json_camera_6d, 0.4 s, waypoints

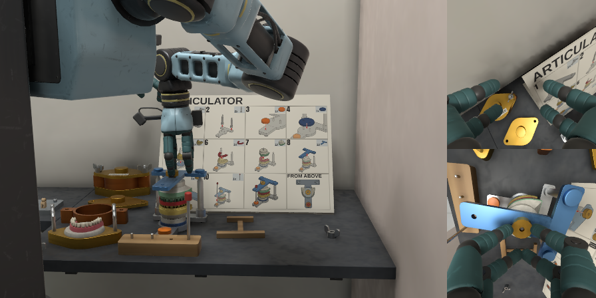R -91 42 1190, 6 98 19, 1 -19 98, 21, tips 18 -18 130, 19 19 130, -19 6 126, -19 -6 126. L -169 -137 1408, 32 67 67, 78 21 -59, 49, tips 18 33 116, 19 -33 116, -19 -32 116, -19 32 116. Base. Camera 398, -1 -98 -19
{"right": {"position": [-0.091, 0.042, 1.190], "rotation": [-0.998, 0.056, 0.021, 0.009, -0.191, 0.982], "gripper": 0.021, "thumb": [0.018, -0.018, 0.130], "index": [0.019, 0.019, 0.130], "middle": [-0.019, 0.006, 0.126], "ring": [-0.019, -0.006, 0.126]}, "left": {"position": [-0.169, -0.137, 1.408], "rotation": [0.538, -0.710, 0.454, 0.779, 0.212, -0.591], "gripper": 0.049, "thumb": [0.018, 0.033, 0.116], "index": [0.019, -0.033, 0.116], "middle": [-0.019, -0.032, 0.116], "ring": [-0.019, 0.032, 0.116]}, "base": [0.000, 0.000, 0.000]}

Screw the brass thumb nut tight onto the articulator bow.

{"right": {"position": [-0.092, 0.042, 1.184], "rotation": [-0.940, -0.005, 0.341, 0.337, -0.181, 0.924], "gripper": 0.006, "thumb": [0.018, -0.006, 0.126], "index": [0.019, 0.001, 0.123], "middle": [-0.019, 0.002, 0.125], "ring": [-0.019, -0.001, 0.125]}, "left": {"position": [-0.168, -0.137, 1.408], "rotation": [0.540, -0.707, 0.457, 0.778, 0.213, -0.591], "gripper": 0.049, "thumb": [0.019, 0.031, 0.115], "index": [0.019, -0.033, 0.116], "middle": [-0.019, -0.032, 0.116], "ring": [-0.019, 0.032, 0.117]}, "base": [0.000, 0.000, -0.001]}
